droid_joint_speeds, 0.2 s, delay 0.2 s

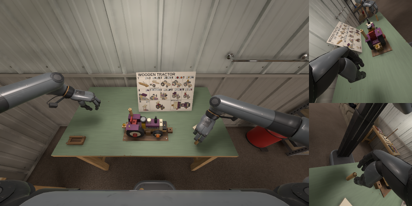R joints 33 75 -54 112 109 -79 -101, 382 -266 927, -1 -2 -100, -71 70 0, 31, tips 17 23 124, 26 70 125, 6 70 125, -13 41 66. L joints 38 88 -51 97 125 -55 -67, 520 366 1013, 1 -1 -100, -34 94 -1, 15, tips 17 -31 124, 25 -63 124, 6 -62 124, -13 -40 67. Torso joints 777. Base. Head 0 50. Camera 127 0 1528, 64 0 -77, 0 -100 0

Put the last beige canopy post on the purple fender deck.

[-0.01, -0.04, -0.02, -0.05, -0.04, 0.01, -0.02, 0.68, 0.000, 0.000, 0.000, 0.000, 0.000, 0.000, 0.000, 0.000, 0.000, 0.000, 0.000, 0.000, 0.00, 0.00, 0.00, 0.00, 0.00, 0.00, 0.00, 0.84, 0.000, 0.000, 0.000, 0.000, 0.000, 0.000, 0.000, 0.000, 0.000, 0.000, 0.000, 0.000, 0.000, 0.000, 0.000, 0.00, 0.00, 0.00]
